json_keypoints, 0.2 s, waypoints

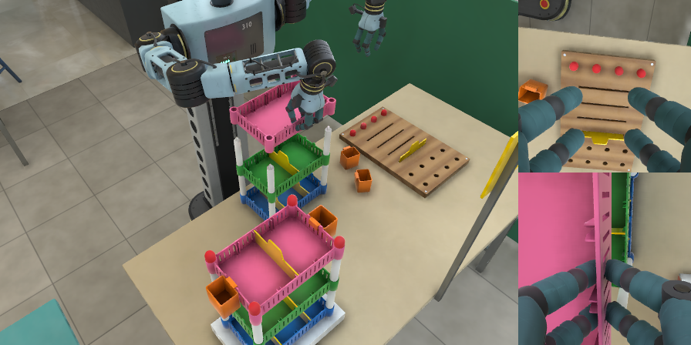R 443 8 365, -20 -4 -98, 97 11 -20, 0, tips 19 -6 130, 19 6 130, -19 6 130, -19 -6 130. L 227 450 324, 0 0 -100, -20 98 0, 32, tips 18 24 131, 19 -24 131, -19 -24 131, -19 24 131. Base. Camera 1152 -543 1144, -59 34 -74, 54 84 -5
{"right": {"points": [466.7, 12.9, 482.3, 432.8, 7.0, 366.9, 452.3, 9.2, 362.8], "thumb": [18.6, -6.1, 129.9], "index": [18.6, 5.9, 130.1], "middle": [-18.6, 6.1, 130.1], "ring": [-18.6, -5.9, 130.4]}, "left": {"points": [227.9, 450.1, 443.9, 222.3, 475.7, 324.0, 232.7, 424.9, 323.9], "thumb": [18.1, 24.4, 131.0], "index": [18.6, -23.7, 130.7], "middle": [-18.6, -23.7, 131.0], "ring": [-18.6, 23.7, 131.0]}, "base": [0.0, 0.0, 0.000]}

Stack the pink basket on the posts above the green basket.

{"right": {"points": [468.1, 13.0, 477.6, 433.5, 7.6, 362.4, 452.9, 9.9, 358.2], "thumb": [18.6, 25.2, 106.4], "index": [18.6, -36.1, 88.8], "middle": [-18.6, -36.0, 90.1], "ring": [-18.6, 36.2, 89.1]}, "left": {"points": [228.0, 449.2, 444.2, 222.3, 475.1, 324.3, 232.8, 423.9, 324.2], "index": [18.6, -24.6, 131.4], "middle": [-18.6, -24.1, 131.1], "ring": [-18.6, 23.2, 130.4]}, "base": [0.1, 0.0, 0.000]}
